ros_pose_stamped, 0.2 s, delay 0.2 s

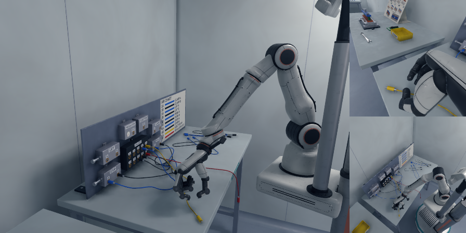R 296 492 903, -41 28 -87, 56 83 0, 11, tips 24 43 155, 25 90 157, 9 61 105, -14 57 94, -30 56 84. Base. Camera -225 1230 1471, 62 -74 -26, -77 -64 1
pose: {position: {x: 0.2958, y: 0.4915, z: 0.9030}, orientation: {x: -0.282, y: -0.924, z: -0.074, w: 0.247}}
gripper: {position: 0.0114}
thumb: {thumb_x: 0.0238, thumb_y: 0.0432, thumb_z: 0.1546}
index: {index_x: 0.0249, index_y: 0.0905, index_z: 0.1569}
middle: {middle_x: 0.0089, middle_y: 0.0614, middle_z: 0.1052}
ring: {ring_x: -0.0139, ring_y: 0.0571, ring_z: 0.0938}
little: {little_x: -0.0301, little_y: 0.0556, little_z: 0.0844}
base: {forward: 0.0000, left: 0.0000, turn_left: 0.000}

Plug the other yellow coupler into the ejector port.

pose: {position: {x: 0.2871, y: 0.4969, z: 0.8877}, orientation: {x: -0.256, y: -0.932, z: -0.069, w: 0.248}}
gripper: {position: 0.0113}
thumb: {thumb_x: 0.0233, thumb_y: 0.0428, thumb_z: 0.1546}
index: {index_x: 0.0248, index_y: 0.0908, index_z: 0.1569}
middle: {middle_x: 0.0088, middle_y: 0.0615, middle_z: 0.1054}
ring: {ring_x: -0.0141, ring_y: 0.0571, ring_z: 0.0933}
little: {little_x: -0.0300, little_y: 0.0557, little_z: 0.0842}
base: {forward: -0.0001, left: 0.0002, turn_left: 0.000}
